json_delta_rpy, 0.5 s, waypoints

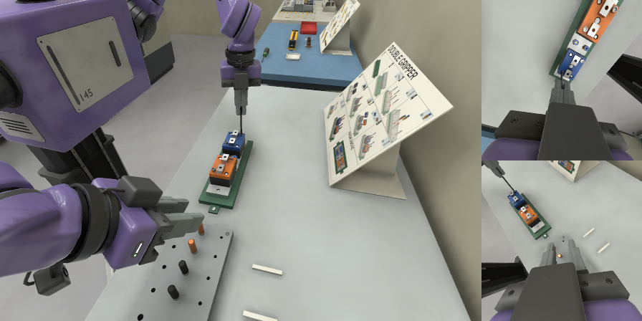R 449 -249 187, 33 63 -71, 88 -47 -1, 26. L 432 116 160, 1 -1 -100, -95 -32 0, 4. Base. Camera 580 -408 471, -20 71 -68, 96 27 0

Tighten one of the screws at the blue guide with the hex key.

{"right": {"position": {"x": 0.1, "y": 0.2, "z": 0.1}}, "left": {"position": {"x": 0.2, "y": 0.3, "z": -3.2}, "rotation": {"roll": -0.1, "pitch": 0.1, "yaw": -76.2}, "grip": 0.00}}
